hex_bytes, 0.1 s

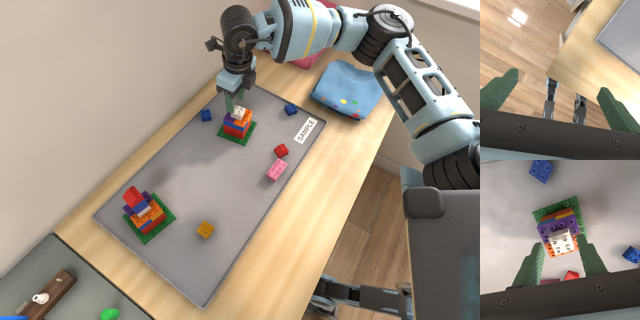R 9 527 493, 0 100 0, 50 0 87, 45. L -24 406 -103, 0 100 0, 24 0 97, 110. Base. Camera 1431, 4 86 51, 100 -4 0

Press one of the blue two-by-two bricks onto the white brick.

8DB7CD83A801803939965800800800800800800000800800800
